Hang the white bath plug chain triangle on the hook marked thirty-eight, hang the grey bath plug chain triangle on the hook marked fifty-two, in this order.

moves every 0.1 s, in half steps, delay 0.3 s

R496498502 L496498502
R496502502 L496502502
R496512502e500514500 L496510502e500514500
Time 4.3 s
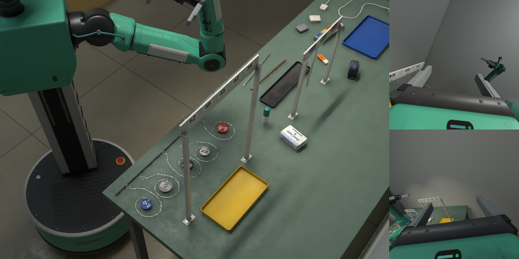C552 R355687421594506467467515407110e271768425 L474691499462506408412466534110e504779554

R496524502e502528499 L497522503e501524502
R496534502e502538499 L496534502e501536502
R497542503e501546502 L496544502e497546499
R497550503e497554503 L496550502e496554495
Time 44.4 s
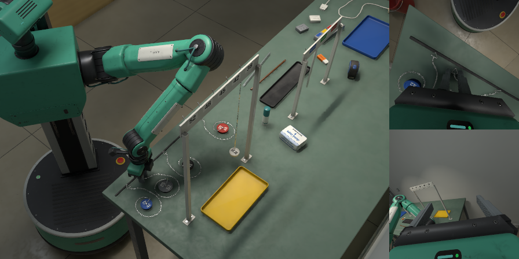C552 R355730421594506467467515407110e271811425 L442859474501600499531500595018e498747522

hold
hold
hold
L502492504500500500496
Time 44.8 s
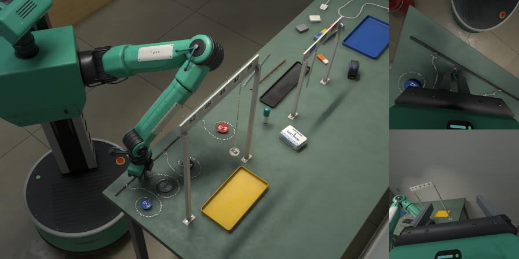C552 R355730421594506467467515407110e271811425 L442859474501600499531500595015e498747522

L502474504500500500508
L503446501499494498500
L504422500499486498500
L510400498497476499500
L518386497495466498500
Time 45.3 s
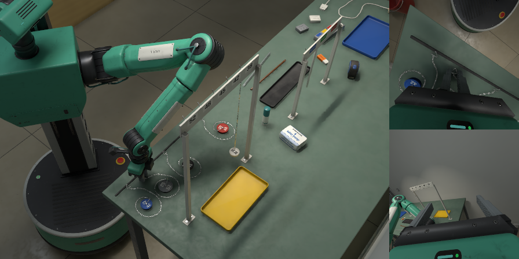C552 R355730421594506467467515407110e271811425 L443857474501600499531500595015e499747524

L522384495492456497500
L522388495489448494500
L522392495484446494500e492482564
L524394496480444493500
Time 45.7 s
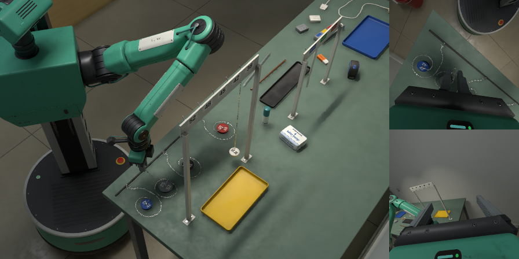C552 R355730421594506467467515407110e271811425 L445837474502600497515503599015e499741538

L530398494475444493500
L532400493473446494500
L532402493472448495500
L532402493468448496500
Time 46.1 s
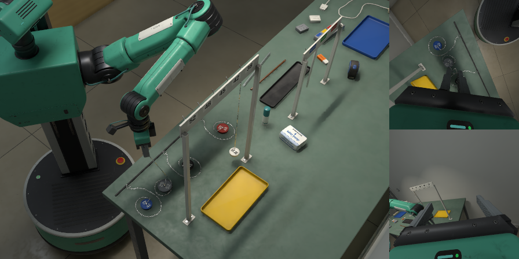C552 R355730421594506467467515407110e271811425 L450814473508599487476514596016e498737554

L527400493466448497500
L522400495465450500500
L518398497464452502500
L516398496461454506500
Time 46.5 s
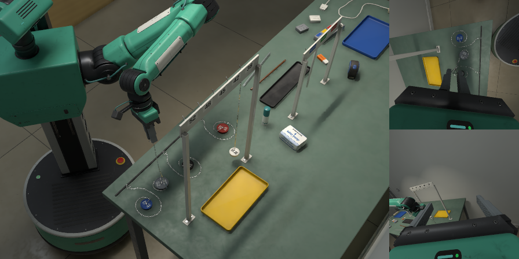C552 R355730421594506467467515407110e271811425 L457793471519594472443534575016e495735566

L512408497460454508500
L510420498460456508500e482488525
L506440498461460510500
L504456498463464511500
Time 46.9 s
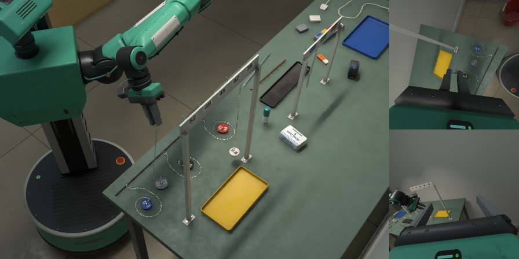C552 R355730421594506467467515407110e271811425 L462772470530585457421547538016e490731576

L502464499468468511500
L503464501472474510500
L502462499478480509500
L500458500483486507500
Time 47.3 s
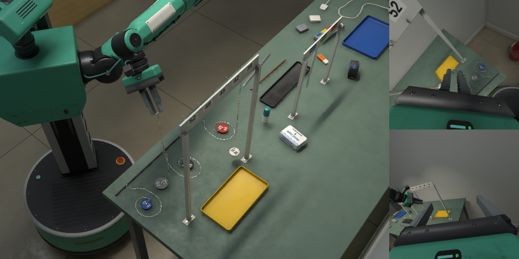C552 R355730421594506467467515407110e271811425 L464759469539573444411546499016e487730581

L501440497487488505500
L504426494490490507500
L515426483491488508500
L525438472489488509500
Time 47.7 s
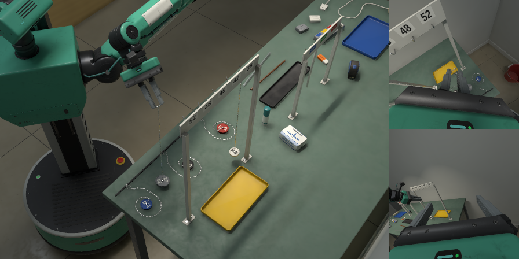C552 R355730421594506467467515407110e271811425 L465751469543566439410537478016e484728584

L529460466485484511500
L526482469482482514500
L520494476480478519500
L516496482479476522500
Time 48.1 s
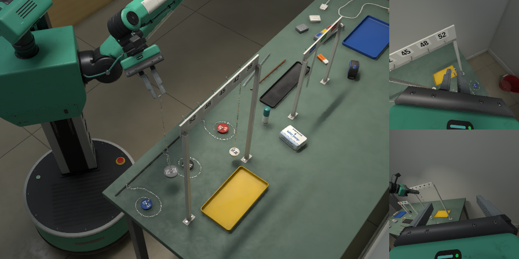C552 R355730421594506467467515407110e271811425 L468736465544565438410530467016e480722582

L518498477480478519500
L524498470483482516500
L527498467489488511500
L524498470
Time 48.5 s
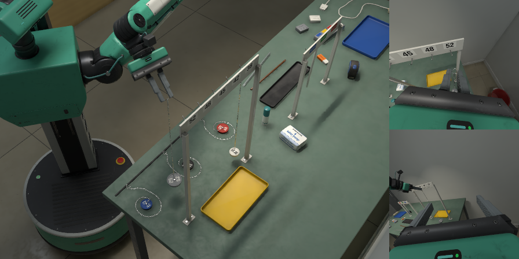C552 R355730421594506467467515407110e271811425 L473734459545562436414512450016e480720580

L517498480
L511498489497500499500
hold
hold
